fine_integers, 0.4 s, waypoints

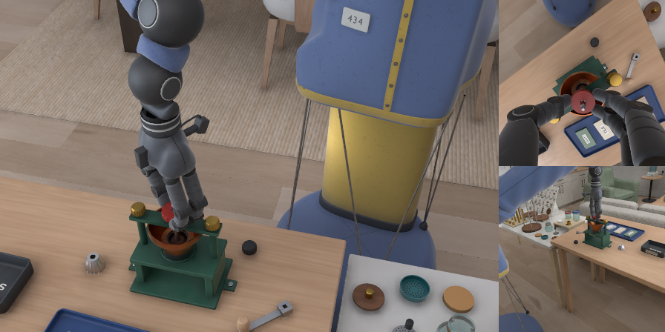R 738 -190 190, -1 0 -100, 45 89 0, 33, tips 0 -28 176, 15 27 178, -15 28 178. Camera 1332 227 925, -68 -31 -67, -41 91 0
73831,-19024,18976,-7297,-30473,-9,3328,0,-2839,17610,1517,2710,17806,-1517,2768,17770

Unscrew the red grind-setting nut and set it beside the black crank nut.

74053,-19046,19025,4841,-31004,-85,1795,0,-1559,17167,1517,1585,17447,-1517,1738,17473
